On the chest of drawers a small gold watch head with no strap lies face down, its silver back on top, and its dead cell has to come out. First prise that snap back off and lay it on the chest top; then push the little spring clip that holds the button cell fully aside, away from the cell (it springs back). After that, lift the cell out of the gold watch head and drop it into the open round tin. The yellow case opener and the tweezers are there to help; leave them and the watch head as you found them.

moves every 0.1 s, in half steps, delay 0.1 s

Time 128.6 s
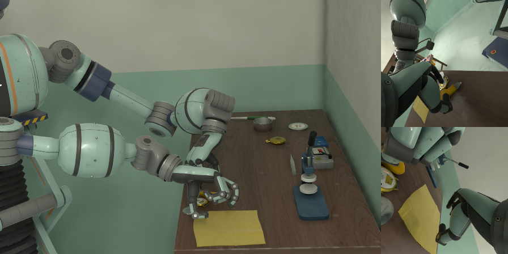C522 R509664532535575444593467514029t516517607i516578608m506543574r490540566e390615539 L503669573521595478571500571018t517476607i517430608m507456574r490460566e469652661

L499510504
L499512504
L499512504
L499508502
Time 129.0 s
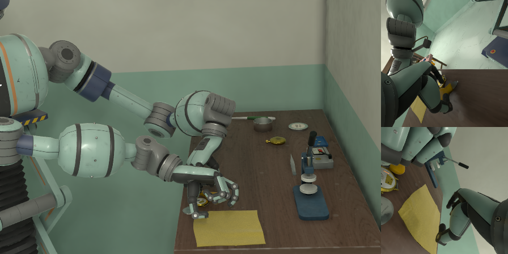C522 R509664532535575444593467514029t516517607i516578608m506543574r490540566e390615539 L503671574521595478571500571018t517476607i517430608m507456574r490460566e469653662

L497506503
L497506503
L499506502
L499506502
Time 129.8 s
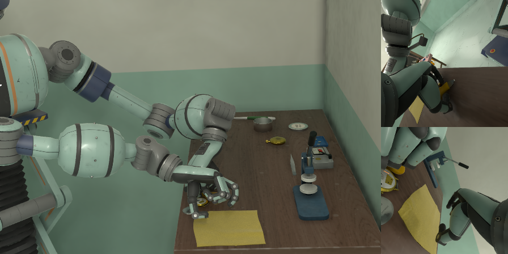C522 R509664532535575444593467514029t516517607i516578608m506543574r490540566e390615539 L503674574521595478571500571018t517476607i517430608m507456574r490460566e468654663

L498506501i499500500
L499498502
L499496502
hold
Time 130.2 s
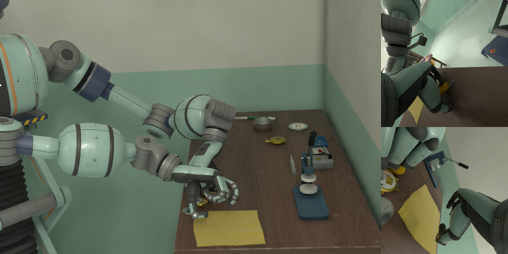C522 R509664532535575444593467514029t516517607i516578608m506543574r490540566e390615539 L503674574521595478571501571018t517476607i517430608m507456574r490460566e468654663

hold
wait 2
Lt500496500i501504500
Lt500495500i501505500
Li501505500
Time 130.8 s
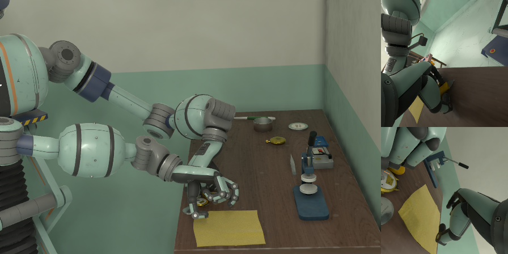C522 R509664532535575444593467514029t516517607i516578608m506543574r490540566e390615539 L503674574521595478571500571017t517475607i517431608m507456574r490460566e468654663

Li500505500
Lt500498500i500505500
Li500505500
Lt500501499i500501499
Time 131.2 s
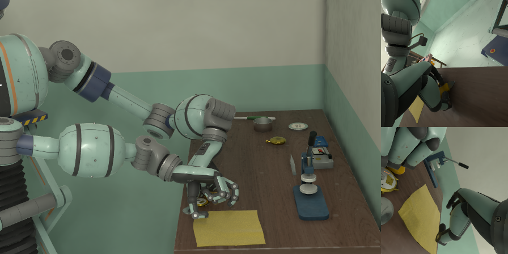C522 R509664532535575444593467514029t516517607i516578608m506543574r490540566e390615539 L503674574521595478571500571009t517471607i518438608m507456574r490460566e468654663

L499498502t500497497i501504497m500500499r500500498
Lt501492496i502507496m500500497r500500497
Lt501491497i502508496r500500497
Lt500491496i501511495m500500497r500500497
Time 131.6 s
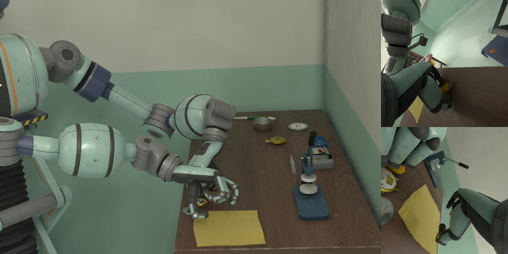C522 R509664532535575444593467514029t516517607i516578608m506543574r490540566e390615539 L503674574521595478571500571009t518470606i518438608m507456572r490460564e468654663

Li501511495m500500497r500500497
Lm500500497r500500497
L499494502m500500497r500500497
L499490502
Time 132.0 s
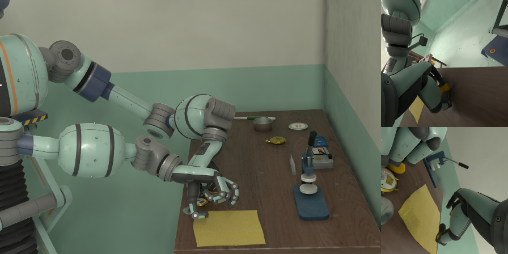C522 R509664532535575444593467514029t516517607i516578608m506543574r490540566e390615539 L503674574521595478571500571009t518470607i518438608m507456568r490460560e468654663

L499484504m500500497r500499497
L500478508
L504472514m500500497
L507470519m500499498r500499499
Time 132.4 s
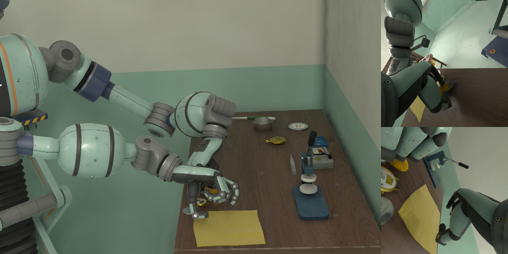C522 R509664532535575444593467514029t516517607i516578608m506543574r490540566e390615539 L503671575521595478571500571009t518470607i518438608m507456565r490459557e469653663

L504480515
hold
hold
L498498501
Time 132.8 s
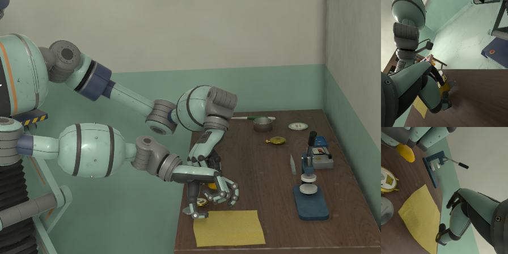C522 R509664532535575444593467514029t516517607i516578608m506543574r490540566e390615539 L505668577521595478571500571009t518470607i518438608m507455563r490458556e470651664

L499498502
L502498506499492498500
L505498511499482498500
L508496516500472500500
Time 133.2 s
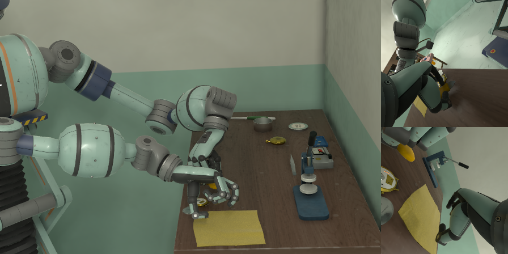C522 R509664532535575444593467514029t516517607i516578608m506543574r490540566e390615539 L505668578523595480566500575009t518470607i518438608m507455563r490458556e469652666

L511494520500466500500
L514494521500464500500
L514496523500462500500
L516496523500462500500
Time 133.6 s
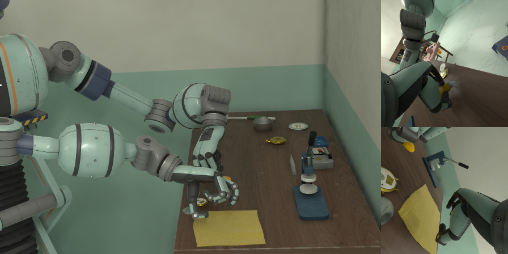C522 R509664532535575444593467514029t516517607i516578608m506543574r490540566e390615539 L508667581527595485549500587009t518470607i518438608m507455563r490458556e468652670

L516496521499462498500
L514494521499462498500
L514494521499462498500
L516494521500462500500
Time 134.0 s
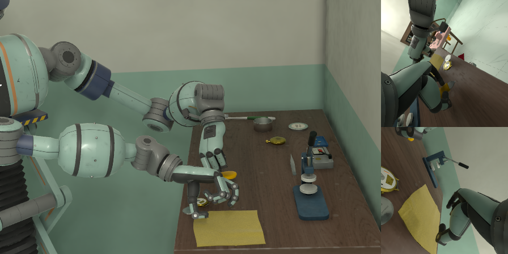C522 R509664532535575444593467514029t516517607i516578608m506543574r490540566e390615539 L512666586530595494519500598009t518470607i518438608m507455563r490458556e466653676

L516496521500462500500
L514496521500464500500
L514496523500464500500
L514496523499462498500e497510482
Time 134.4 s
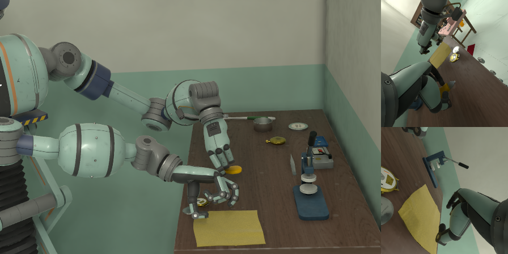C522 R509664532535575444593467514029t516517607i516578608m506543574r490540566e390615539 L515666590530595501496500600009t518470607i518438608m507455563r490458556e465654678

L516496521499462498500e498512478
L515496519500462500500e500510475
L516496521502462499500
L518496520501462498500
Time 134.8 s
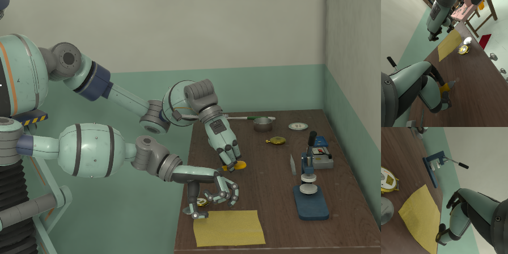C522 R509664532535575444593467514029t516517607i516578608m506543574r490540566e390615539 L519665594529595509469500595009t518470607i518438608m507455563r490458556e463656678

L518500520499464498500
L520502520500462500500
L522502519500462500500
L521502517500462500500
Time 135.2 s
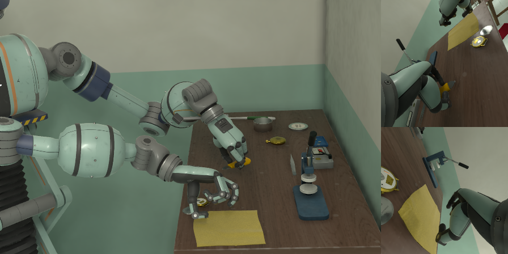C522 R509664532535575444593467514029t516517607i516578608m506543574r490540566e390615539 L524666599525595518442500581009t518470607i518438608m507455563r490458556e463657675

L521502517499462498500
L522502519501462498500
L522502519502464499500
L522502519500464500500
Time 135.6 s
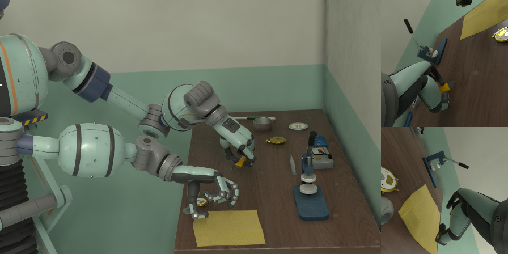C522 R509664532535575444593467514029t516517607i516578608m506543574r490540566e390615539 L528666602520595524424500565009t518470607i518438608m507455563r490458556e463658672

L522504519500462500500
L521502517499462498500
L521502517499462498500
L522502519500464500500
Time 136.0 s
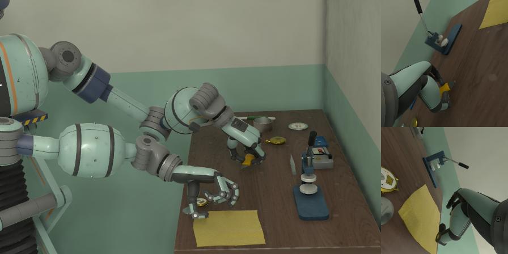C522 R509664532535575444593467514029t516517607i516578608m506543574r490540566e390615539 L533667605513595528409500542009t518470607i518438608m507455563r490458556e464658667

L522502519500464500500
L519502518499466498500
L517502516501470498500
L514502515502474499500
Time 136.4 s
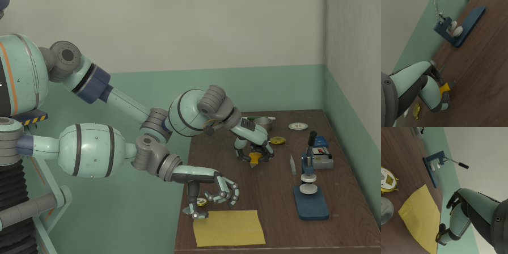C522 R509664532535575444593467514029t516517607i516578608m506543574r490540566e390615539 L537668609506595530402500518009t518470607i518438608m507455563r490458556e465657662

L511506512500478500500
L506516509500486500500
L502522506
L497518505
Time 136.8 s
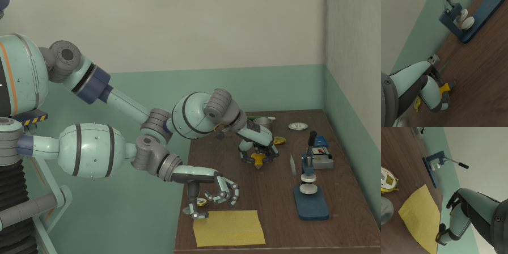C522 R509664532535575444593467514029t516517607i516578608m506543574r490540566e390615539 L539671611501595531400500505009t518470607i518438608m507455563r490458556e466657658

hold
hold
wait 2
L499502502
L499504502
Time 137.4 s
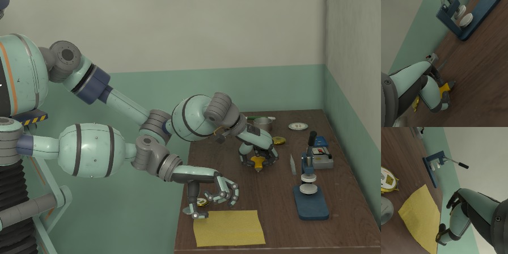C522 R509664532535575444593467514029t516517607i516578608m506543574r490540566e390615539 L539672611501595531400500505009t518470607i518438608m507455563r490458556e465658659

L499504502
L498504501
L496504501
L497504503
